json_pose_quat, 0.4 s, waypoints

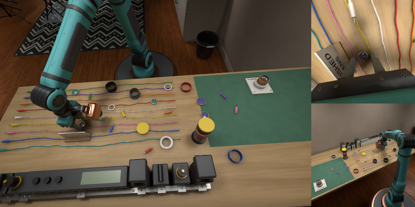R 672 -243 788, -1 0 -100, -100 7 1, 44. Base. Camera 961 160 1432, -52 -5 -85, -2 100 -5
{"arm": {"position": [0.672, -0.243, 0.788], "rotation": [0.001, 0.682, -0.732, -0.004], "gripper": 0.044}, "base": [0.000, 0.000, 0.000]}

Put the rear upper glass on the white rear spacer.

{"arm": {"position": [0.672, -0.243, 0.777]}}
